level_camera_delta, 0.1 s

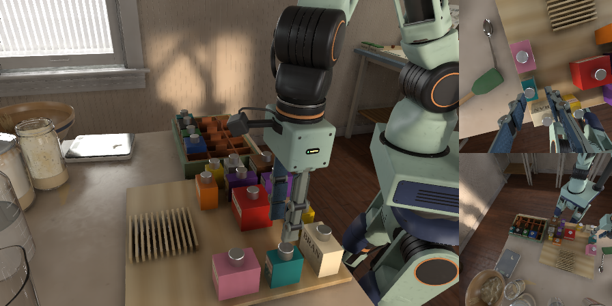R 95 343 395, -1 100 1, -27 -1 96, 41. Base. Camera 480, 1 49 87, 100 -2 0

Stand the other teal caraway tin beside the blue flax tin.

R506515488499500500500
